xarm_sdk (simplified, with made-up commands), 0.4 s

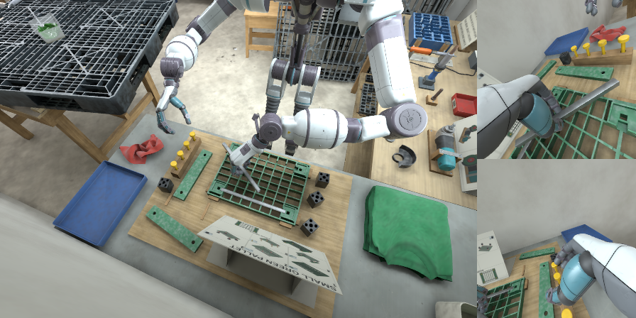R 543 -369 992, 34 62 -70, 88 -47 0, 62, tips 21 17 153, 30 99 155, 6 100 154. L 591 -63 884, 0 -1 -100, -79 62 0, 10, tips 22 -41 153, 29 -71 154, 6 -71 154. Base. Camera 1027 136 1726, -48 -23 -85, -37 93 -5
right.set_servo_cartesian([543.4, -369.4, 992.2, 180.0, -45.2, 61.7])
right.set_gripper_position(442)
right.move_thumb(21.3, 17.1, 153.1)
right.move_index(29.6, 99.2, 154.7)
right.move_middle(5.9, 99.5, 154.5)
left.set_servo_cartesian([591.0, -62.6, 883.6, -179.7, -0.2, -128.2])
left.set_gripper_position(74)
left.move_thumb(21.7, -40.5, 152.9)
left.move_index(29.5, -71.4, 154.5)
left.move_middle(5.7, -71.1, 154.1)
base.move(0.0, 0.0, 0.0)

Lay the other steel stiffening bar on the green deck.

right.set_servo_cartesian([543.2, -369.4, 991.9, 180.0, -45.1, 61.7])
right.set_gripper_position(444)
right.move_thumb(21.3, 16.9, 153.1)
right.move_index(29.5, 99.4, 154.8)
right.move_middle(6.0, 99.6, 154.4)
left.set_servo_cartesian([532.8, -11.9, 879.2, -180.1, 0.0, -110.6])
left.set_gripper_position(0)
left.move_thumb(23.6, -61.6, 146.1)
left.move_index(29.8, -58.9, 150.1)
left.move_middle(6.5, -65.3, 152.0)
base.move(0.0, -0.1, 0.0)
